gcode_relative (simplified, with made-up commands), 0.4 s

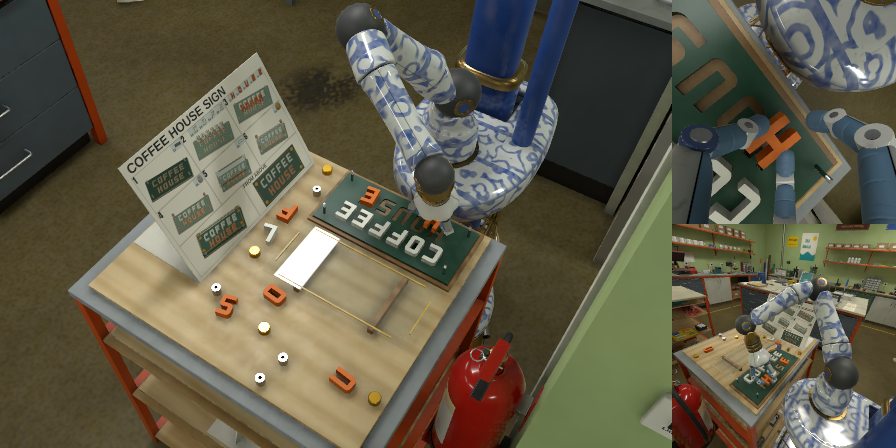R 308 97 61, -41 -5 -91, -38 92 12, 36, tips 0 -23 146, 27 15 147, -20 13 146. Base. Camera 1220 398 1209, -53 -33 -79, -54 84 1

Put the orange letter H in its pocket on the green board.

G91 G1 X1.6 Y8.2 Z-5.6 A0.5 B1.2 C2.2 S20.9
